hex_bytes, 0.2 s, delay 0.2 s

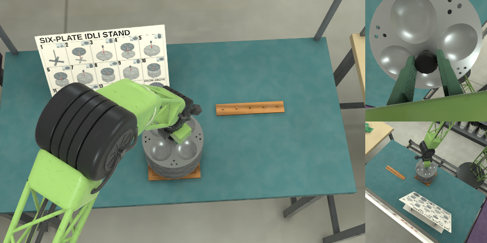R -19 1300 444, 0 100 0, 70 0 -71, 34. Base. Camera 1497, 1 93 36, 100 -1 0

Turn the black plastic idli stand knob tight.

8008008007FB800BB1C53800800800
